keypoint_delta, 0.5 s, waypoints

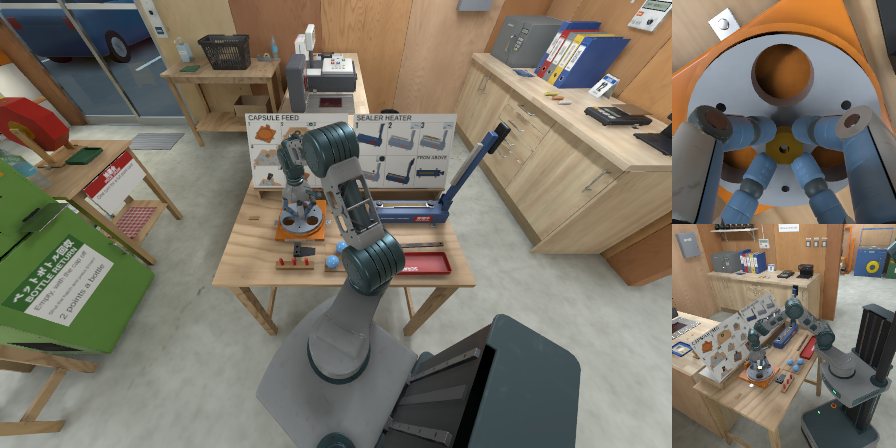R -146 674 629, 0 100 0, -97 0 -25, 26, tips 0 -22 157, 23 0 158, 0 23 158, -23 0 157. Base. Head -52 50. Camera 745, 0 77 64, 100 0 0

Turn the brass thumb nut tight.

R500500499476500466524500537t500512495i481500491m500480491r517500492 B500500500 E501500
